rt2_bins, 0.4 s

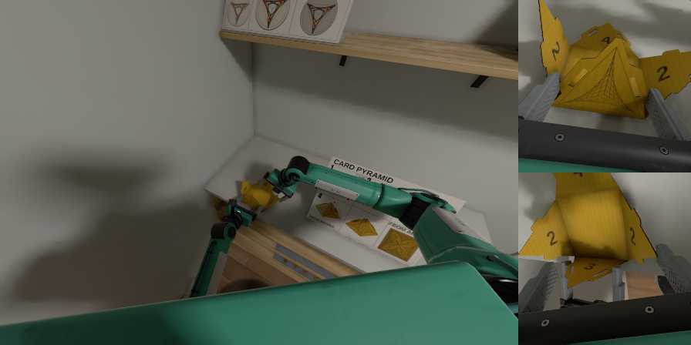R 561 -115 106, 22 36 -91, -52 -74 -42, 110. L 553 -22 40, 76 -53 -38, -57 -82 0, 95. Base. Head -7 49. Camera 131 -11 737, 65 -8 -75, -12 -99 0

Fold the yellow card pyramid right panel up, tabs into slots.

0 157 163 136 141 135 134 0 128 128 128 128 128 128 55 128 128 128 128 128
